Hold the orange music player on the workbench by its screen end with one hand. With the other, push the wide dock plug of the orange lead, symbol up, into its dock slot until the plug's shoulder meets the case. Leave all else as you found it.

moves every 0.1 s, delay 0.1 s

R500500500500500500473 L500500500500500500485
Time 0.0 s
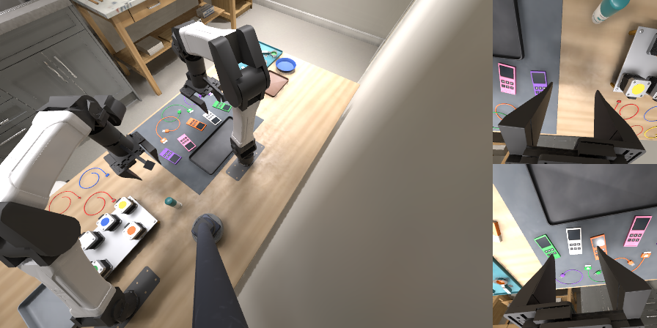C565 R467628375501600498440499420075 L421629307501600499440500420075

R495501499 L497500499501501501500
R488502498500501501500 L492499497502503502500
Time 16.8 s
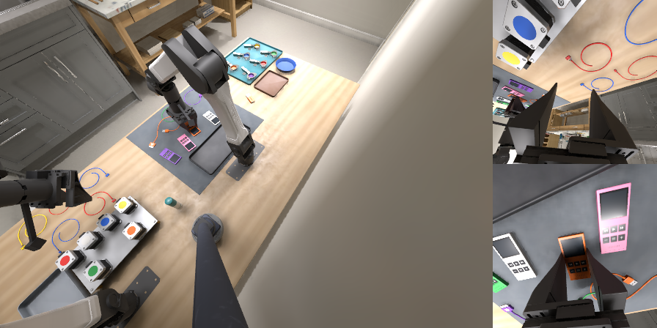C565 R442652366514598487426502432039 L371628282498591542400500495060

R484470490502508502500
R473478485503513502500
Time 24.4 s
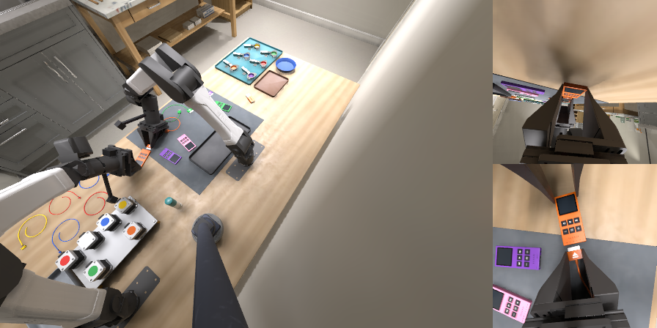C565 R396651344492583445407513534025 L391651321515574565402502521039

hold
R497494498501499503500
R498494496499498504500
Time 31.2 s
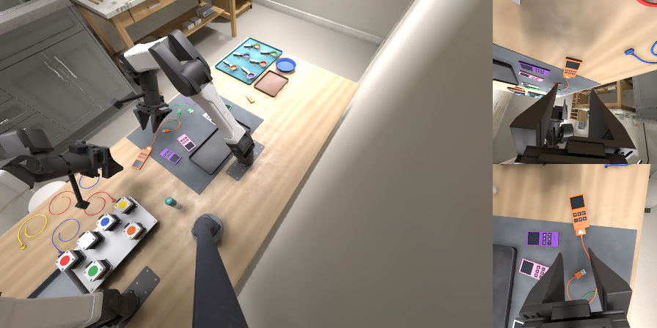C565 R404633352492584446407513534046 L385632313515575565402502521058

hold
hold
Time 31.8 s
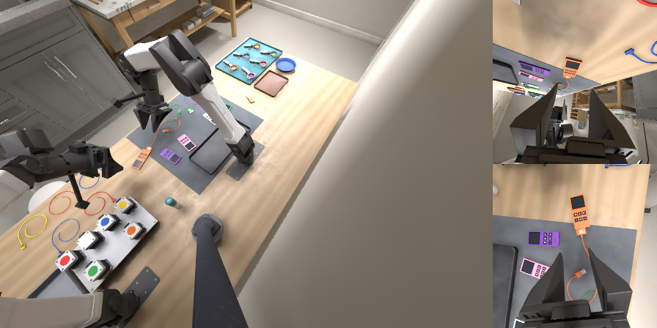C565 R404633352492584446407513534046 L385632313515575565402502521058

hold
hold
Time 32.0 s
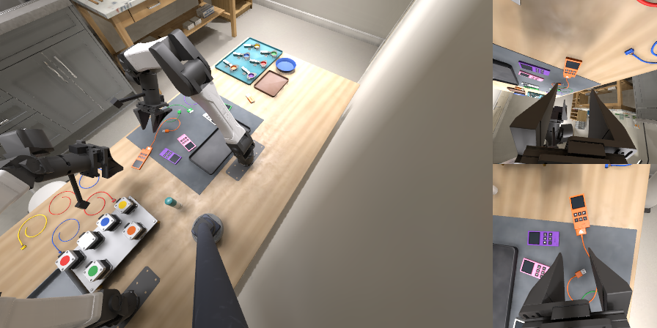C565 R404633352492584446407513534046 L385632313515575565402502521058

done
